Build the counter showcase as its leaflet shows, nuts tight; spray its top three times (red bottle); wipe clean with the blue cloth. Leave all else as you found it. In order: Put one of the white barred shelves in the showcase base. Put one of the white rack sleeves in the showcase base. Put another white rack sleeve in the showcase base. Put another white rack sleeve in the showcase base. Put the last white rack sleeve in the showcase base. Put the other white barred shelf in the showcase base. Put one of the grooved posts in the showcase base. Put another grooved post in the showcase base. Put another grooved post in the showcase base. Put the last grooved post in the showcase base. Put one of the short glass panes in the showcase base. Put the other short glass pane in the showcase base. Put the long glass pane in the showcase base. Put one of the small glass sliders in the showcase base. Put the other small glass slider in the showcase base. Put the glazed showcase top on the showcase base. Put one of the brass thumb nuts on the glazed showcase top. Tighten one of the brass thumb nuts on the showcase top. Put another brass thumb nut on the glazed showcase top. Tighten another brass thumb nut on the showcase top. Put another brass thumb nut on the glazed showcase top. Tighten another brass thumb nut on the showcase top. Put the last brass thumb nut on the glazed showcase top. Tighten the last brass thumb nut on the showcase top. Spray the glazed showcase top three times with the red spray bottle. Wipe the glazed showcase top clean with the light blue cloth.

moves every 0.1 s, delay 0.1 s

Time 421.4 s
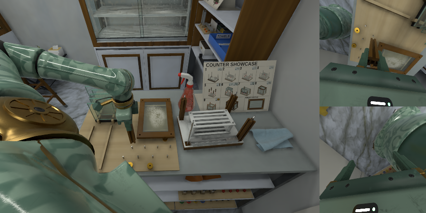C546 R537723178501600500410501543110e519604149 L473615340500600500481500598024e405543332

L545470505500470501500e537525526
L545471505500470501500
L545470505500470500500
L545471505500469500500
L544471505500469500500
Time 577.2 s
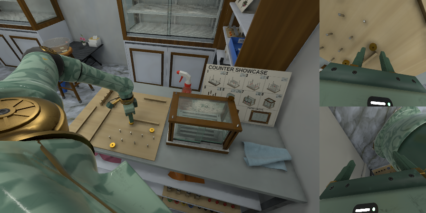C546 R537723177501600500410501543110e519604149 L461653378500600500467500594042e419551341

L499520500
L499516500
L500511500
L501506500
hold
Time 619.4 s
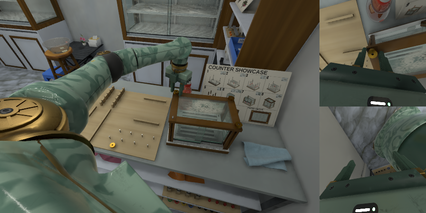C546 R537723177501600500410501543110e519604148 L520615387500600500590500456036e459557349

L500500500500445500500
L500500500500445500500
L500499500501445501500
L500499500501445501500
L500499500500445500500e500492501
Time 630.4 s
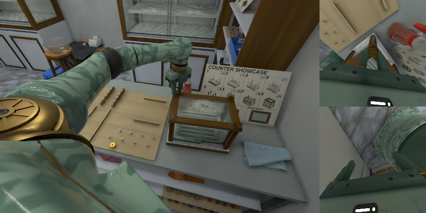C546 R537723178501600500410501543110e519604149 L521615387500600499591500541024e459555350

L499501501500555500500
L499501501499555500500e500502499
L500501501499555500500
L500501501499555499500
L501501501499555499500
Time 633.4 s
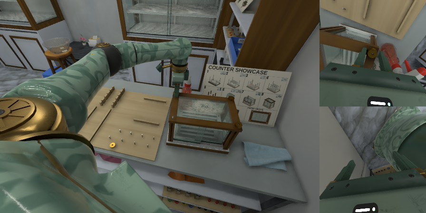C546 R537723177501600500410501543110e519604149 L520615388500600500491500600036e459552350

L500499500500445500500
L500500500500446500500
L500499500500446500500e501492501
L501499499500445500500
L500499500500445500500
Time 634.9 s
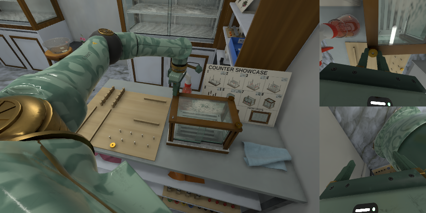C546 R537723177501600500410501543110e519605149 L520616387500600499457499410024e461543350

L501499500500524500492
L501499500500545499500
L501499500500554499500
L501499499499555500500
L500499499499554500500
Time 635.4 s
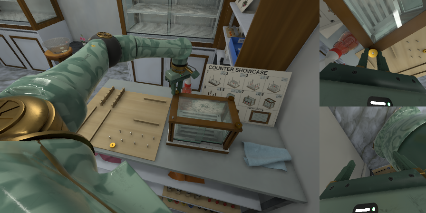C546 R537723177501600500410501543110e519604148 L520616388500600500410500456024e460546350

L500499499499554500500
L500500498499555500500e500503500
L500500498499555500500
L499500498499555500500
L499500498499555500500
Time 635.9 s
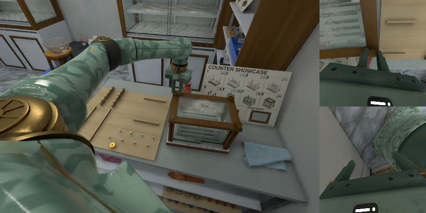C546 R537723177501600500410501543110e518604148 L521615388500600500417500556024e459548350

L498500499499554500500
L498500499499554500500
L498500499499555501500
L498500499499555501500
L498500500499555501500
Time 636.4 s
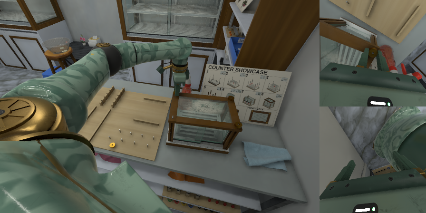C546 R537723177501600500410501543110e518604148 L521615387500600500507500600024e459552350

L498500500499556500500e501501500
L498500500500556500500
L499500500500556500500
L500500499500557500500
L500500499500556500500
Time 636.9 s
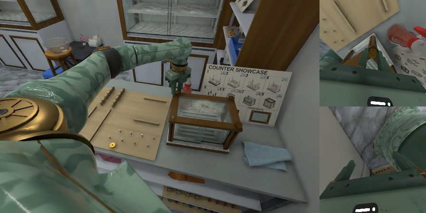C546 R537723177501600500410501543110e519604148 L520615387500600500594500534025e459555349

L500500499500556500500
L500500500499553500500
L500500500499533500500
hold
hold
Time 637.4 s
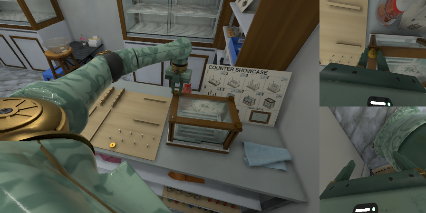C546 R537723177501600500410501543110e519604148 L520615388500600499594500465024e460557349

hold
hold
L500500499500515500500
L500500499500527500500
L500500499500521500500
hold
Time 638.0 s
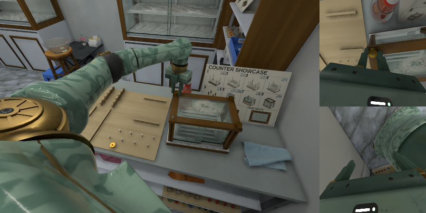C546 R537723177501600500410501543110e519604149 L520615387500600500582500443026e460558349

L500500500
hold
L500500500500501500517
hold
hold
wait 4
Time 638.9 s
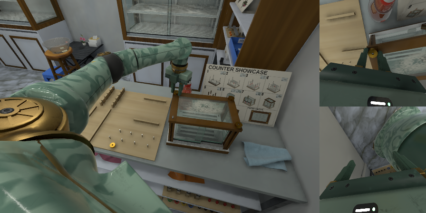C546 R537723177501600500410501543110e519604149 L520615387500600500582500442042e460558349

hold
L500497500
L500486500
L498475498500498499500
L486479491500490500500
L471492483500481500500
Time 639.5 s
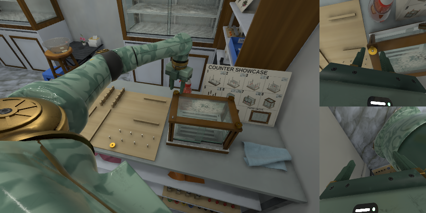C546 R537723177501600500410501543110e518604148 L520610387500600500582500443042e458556349

L462506478500474500500
L459516476499471500500
L459521475499471500500
L458521474499470501500
L458521474499470501500
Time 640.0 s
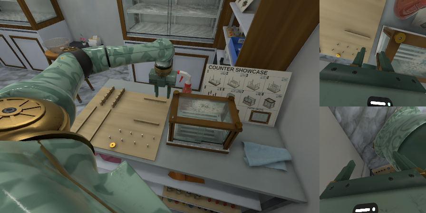C546 R537723177501600500410501543110e519604148 L501613376501600501599500486042e434554346

L458521474499471500500
L458521474499471500500
L458521475499470500500
L458520475499470501500
L458520475500471501500
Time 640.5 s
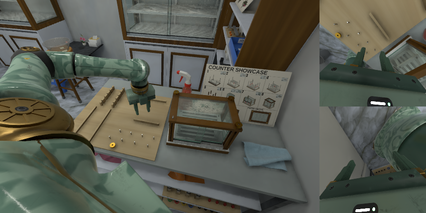C546 R537723177501600500410501543110e519604149 L475626361500600500588500547042e409548335

L458520475500471500500
L459519475500471500500
L459519475499472500500
L459520475499472500500e484487483
L463524477500474501500
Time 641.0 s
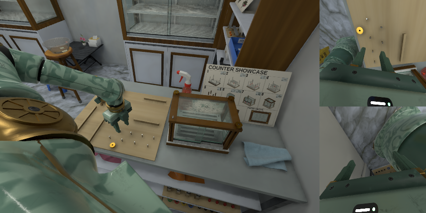C546 R537723177501600500410501543110e519604149 L455636349500600500554500584042e399540327

L469526481500479500500
L481525489500488500500
L493521496500495501500
L499512499
L500504500
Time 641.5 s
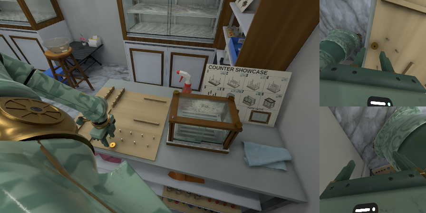C546 R537723177501600500410501543110e519604148 L442649341500600499525500597042e398539325

hold
hold
L501505502500490500500
L501512505501480500500
L501518504501482500500
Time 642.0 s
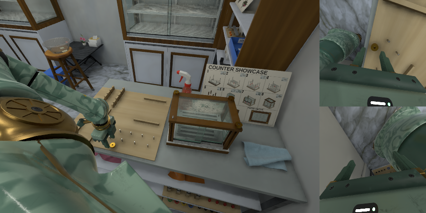C546 R537723177501600500410501543110e519604149 L442652342500600500514500599042e399542326

L500522502500489500500
L500519501500495500500
L500513501500498500474
L500506500
hold
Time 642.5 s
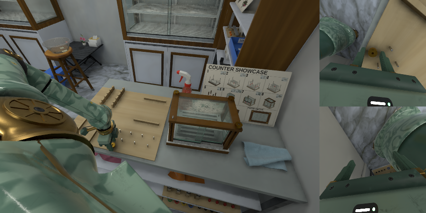C546 R537723177501600500410501543110e519604148 L442661343500600499499501600034e402547329

hold
hold
hold
L501487500
L503473500500498500500
L514466502500489500500
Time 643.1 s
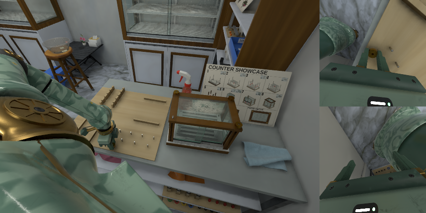C546 R537723177501600500410501543110e519604148 L442660342500600500499500600024e402546329

L526466504500479500500
L536467505500471500500
L540469506500467500500
L542471506500466500500
L543471506500466500500
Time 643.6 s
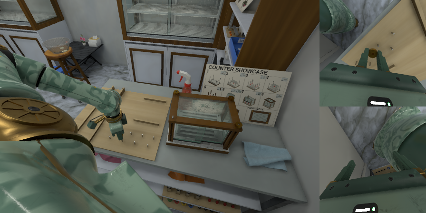C546 R537723177501600500410501543110e519604148 L456641344500600500458500591024e401543328

L542470506500466500500
L542470507500466500500
L542471506500466500500
L542471506500466500500e528506519
L541471506500466500500
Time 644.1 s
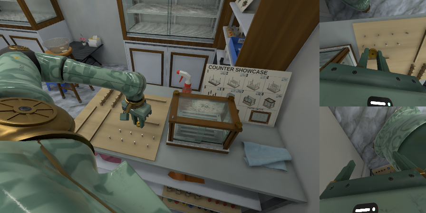C546 R537723177501600500410501543110e519604148 L481623348500600500409500541024e414549338

L541470506500466500500
L541471506500466500500
L541471506500466500500
L539477506500468500500
L535487505500471500500
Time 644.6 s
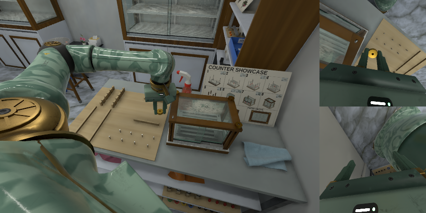C546 R537723177501600500410501543110e519604149 L504607351500600500403500477024e434549347

L521502503501482500500
L507514500
L500512499
hold
hold
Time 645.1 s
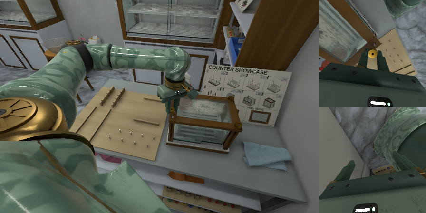C546 R537723177501600500410501543110e519604149 L512610352500600500410500457024e440550348

hold
L501502496
L503504492500499500500
L504504491
L503504492
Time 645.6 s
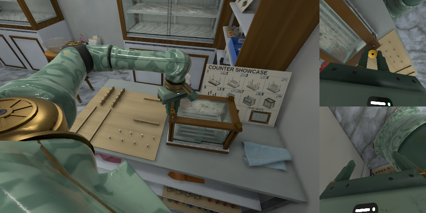C546 R537723177501600500410501543110e519604148 L512611350500600500410500456024e440551348

L501504496500500499500
L500503499
L500503500
L500503500
L500504500
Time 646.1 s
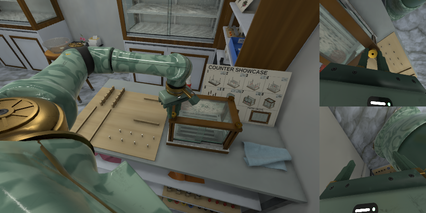C546 R537723177501600500410501543110e519604149 L513613348501600500410501456024e441552348

L500503500
hold
hold
L500502500
L500503500500504500500
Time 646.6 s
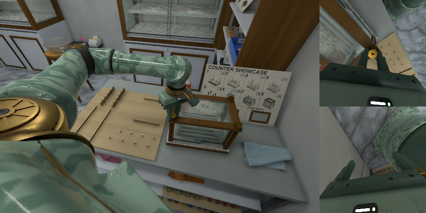C546 R537723177501600500410501543110e519604149 L513614348501600500410501456024e441552348

L500502500500523500500
L500502500500544500500
L500502500500554500500
L500502500500556499500
L500502500499556499500
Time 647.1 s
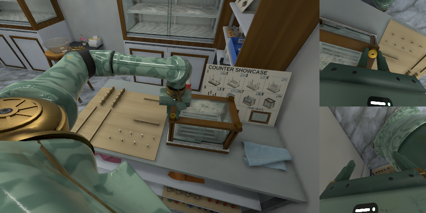C546 R537723178501600500410501543110e519604149 L513614348501600500402501521024e441554348

L500502500499555500500
L500502500499555500500
L500502500499556499500
L500502500499556499500
L500502499499556499500
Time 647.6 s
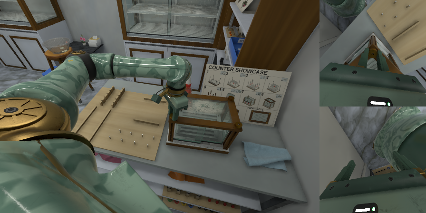C546 R537723178501600500410501543110e519604149 L513614348500600499480501598024e440558348

L500502499499556500500
L500502499499556500500
L500502499499555500500
L500502499499555500500
L500502499499556500500
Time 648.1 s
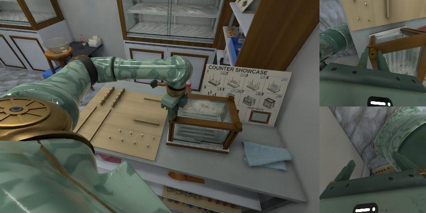C546 R537723177501600500410501543110e519604149 L513615349500600500568500573024e441560347

L500502499498556500500
L500502499498556500500
L500502499499556500500
L500502499499556500500
L500502499499556499500
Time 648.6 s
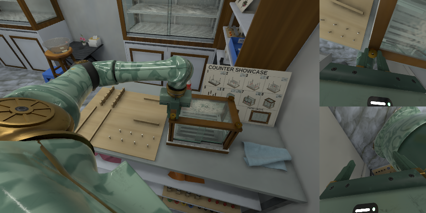C546 R537723177501600500410501543110e519604149 L513615349499600500594501466024e441564346

L500502499499556499500e500512496
L500502499499556500500
L500502499499556500500
L500502499499555500500
L500502499498555500500
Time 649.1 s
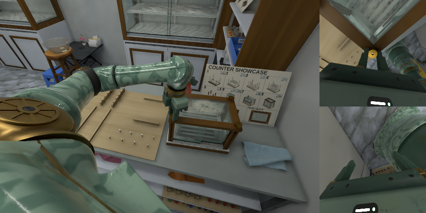C546 R537723177501600500410501543110e519604149 L513614349499600501527502404024e442568345

L500502499498552500500
L500502499499533499500
hold
L500502499499502500500
hold
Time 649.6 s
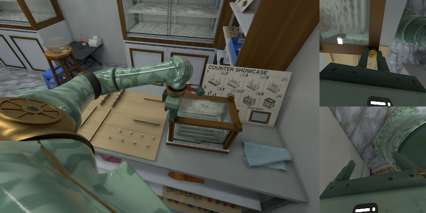C546 R537723177501600500410501543110e519604149 L513615349500600501468501405024e442571343

hold
L500502499499500500512
hold
L500501499500496500500
L500499500500477500500
L500498501500456501500
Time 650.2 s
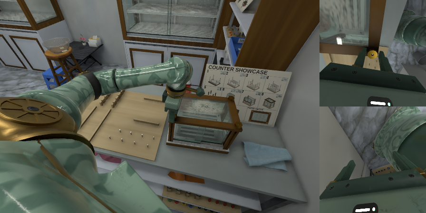C546 R537723177501600500410501543110e519604148 L513615348500600501475501403036e441570343

L500498501500447501500e500493503
L499499500501445501500
L499499500501445501500
L500499500501445500500
L500500500501445500500
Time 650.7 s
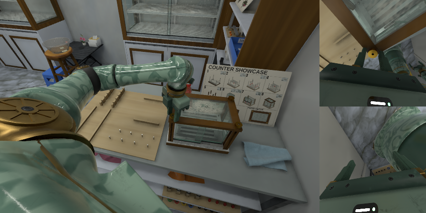C546 R537723177501600500410501543110e519604148 L513615349499600500569501428036e441566345

L500500500500445500500
L500499500500445500500
L500499500500445501500
L500499500500445501500
L500500500501445501500
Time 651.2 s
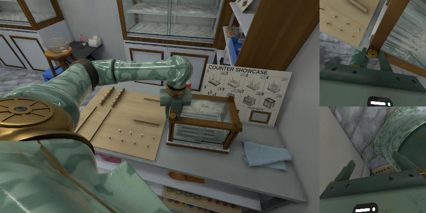C546 R537723177501600500410501543110e519604148 L513615349499600499599501515036e441562346

L500500500501446501500
L500499499500446500500
L500500499500445500500
L500500500500445501500
L500499501500445501500
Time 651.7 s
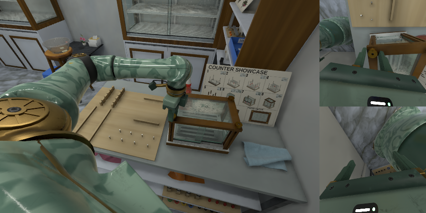C546 R537723177501600500410501543110e519604148 L513615348500600499526501597036e441558347

L500499501501445500500
L500500500501445500500
L500500499500445500500
L500499500500445500500
L500500500500446501500
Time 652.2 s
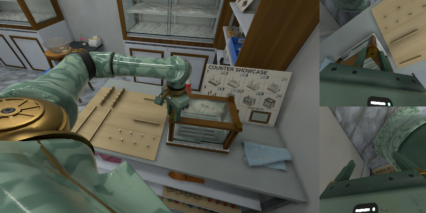C546 R537723177501600500410501543110e519604148 L513615349501600499436501577036e440555348

L500500500500446501500
L500499500500445500500
L500499500501445500500
L500500499501449500481
L500499500500468500500
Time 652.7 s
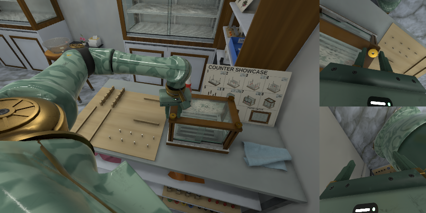C546 R537723177501600500410501543110e519604148 L513615349501600500401501483036e441552348

hold
hold
L500500500500504500492
L500500500500524500500
L500500500500545500500
